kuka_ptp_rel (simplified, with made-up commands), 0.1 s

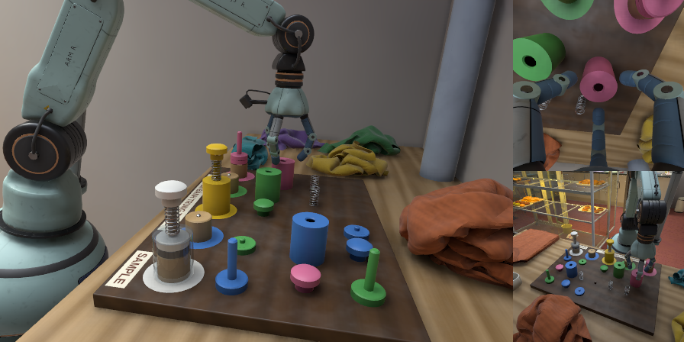R joints -8 8 94 -1 66 -52, 451 61 96, 0 0 -100, 50 87 0, 61, tips 0 -38 147, 33 19 147, -34 20 146. Torso joints 146. Base. Camera 368 -687 297, 3 95 -31, 100 -2 4

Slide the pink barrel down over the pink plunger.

PTP_REL {A1 0.03, A2 0.25, A3 0.45, A4 0.00, A5 -0.70, A6 -0.02}
GRIP(51.8)
SET_thumb({thumb_x 0.0, thumb_y 2.5, thumb_z 0.0})
SET_index({index_x -2.6, index_y -1.5, index_z 0.0})
SET_middle({middle_x 2.0, middle_y -1.0, middle_z 0.0})
